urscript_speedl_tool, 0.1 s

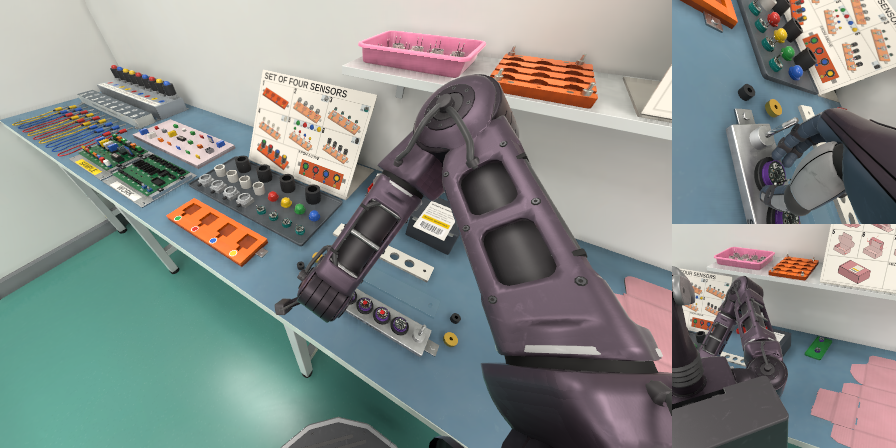R -7 490 290, 16 98 9, -8 -7 99, 26, tips 13 20 105, 20 58 106, 6 59 106, -8 36 47, -18 35 43. Base. Head -12 46. Camera 520, 0 72 69, 100 0 0

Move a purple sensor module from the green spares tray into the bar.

speedl(in_tool([-0.017, 0.002, -0.064, 0.00, 0.00, 0.00]), a=5)
rq_move(149)
set_thumb([0.000, 0.016, 0.000])
set_index([0.000, 0.000, 0.000])
set_middle([0.000, 0.000, 0.000])
set_ring([0.000, 0.010, 0.010])
set_little([0.000, -0.010, 0.040])
set_base([0.000, 0.000, 0.00])
set_head([0.00, 0.00])
